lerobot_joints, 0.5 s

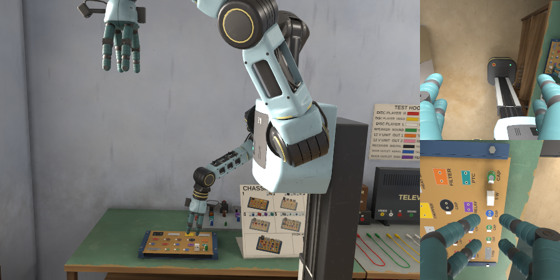R joints -37 62 -4 122 39 -60 -57, 301 -348 117, 18 0 -98, -2 100 0, 22, tips 19 -19 131, 19 19 131, -19 19 131, -19 -19 131. L joints 155 14 -140 56 -28 111 -65, 460 181 730, 0 0 -100, 0 -100 0, 112, tips 19 66 131, 19 -66 131, -19 -66 131, -19 66 131. Torso joints 856. Base. Camera 297 959 702, -4 -99 -17, -100 3 3
{"right_j1.pos": -36.8, "right_j2.pos": 62.1, "right_j3.pos": -4.4, "right_j4.pos": 121.7, "right_j5.pos": 38.8, "right_j6.pos": -60.2, "right_j7.pos": -56.5, "right_grip.pos": 20, "right_thumb_x.pos": 19.0, "right_thumb_y.pos": -19.2, "right_thumb_z.pos": 130.8, "right_index_x.pos": 18.6, "right_index_y.pos": 18.9, "right_index_z.pos": 130.7, "right_middle_x.pos": -18.6, "right_middle_y.pos": 18.8, "right_middle_z.pos": 131.1, "right_ring_x.pos": -18.6, "right_ring_y.pos": -19.1, "right_ring_z.pos": 130.9, "left_j1.pos": 155.5, "left_j2.pos": 13.9, "left_j3.pos": -139.5, "left_j4.pos": 56.0, "left_j5.pos": -27.7, "left_j6.pos": 110.6, "left_j7.pos": -65.5, "left_grip.pos": 100, "left_thumb_x.pos": 18.6, "left_thumb_y.pos": 66.1, "left_thumb_z.pos": 131.0, "left_index_x.pos": 18.6, "left_index_y.pos": -66.1, "left_index_z.pos": 131.0, "left_middle_x.pos": -18.6, "left_middle_y.pos": -66.1, "left_middle_z.pos": 131.0, "left_ring_x.pos": -18.6, "left_ring_y.pos": 66.1, "left_ring_z.pos": 131.0, "t1.pos": 855.6, "forward.pos": 0.0, "left.pos": 0.0, "turn_left.pos": 0.0}

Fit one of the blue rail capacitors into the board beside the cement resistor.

{"right_j1.pos": -45.5, "right_j2.pos": 64.9, "right_j3.pos": 11.8, "right_j4.pos": 117.0, "right_j5.pos": 49.2, "right_j6.pos": -59.2, "right_j7.pos": -56.1, "right_grip.pos": 22, "right_thumb_x.pos": 19.0, "right_thumb_y.pos": -20.7, "right_thumb_z.pos": 130.7, "right_index_x.pos": 18.6, "right_index_y.pos": 20.7, "right_index_z.pos": 130.7, "right_middle_x.pos": -18.6, "right_middle_y.pos": 21.2, "right_middle_z.pos": 131.0, "right_ring_x.pos": -18.6, "right_ring_y.pos": -21.5, "right_ring_z.pos": 130.8, "left_j1.pos": 155.5, "left_j2.pos": 13.9, "left_j3.pos": -139.5, "left_j4.pos": 56.0, "left_j5.pos": -27.7, "left_j6.pos": 110.6, "left_j7.pos": -65.5, "left_grip.pos": 100, "left_thumb_x.pos": 18.6, "left_thumb_y.pos": 66.1, "left_thumb_z.pos": 131.0, "left_index_x.pos": 18.6, "left_index_y.pos": -66.1, "left_index_z.pos": 131.0, "left_middle_x.pos": -18.6, "left_middle_y.pos": -66.1, "left_middle_z.pos": 131.0, "left_ring_x.pos": -18.6, "left_ring_y.pos": 66.1, "left_ring_z.pos": 131.0, "t1.pos": 855.6, "forward.pos": 0.2, "left.pos": -0.2, "turn_left.pos": 0.0}
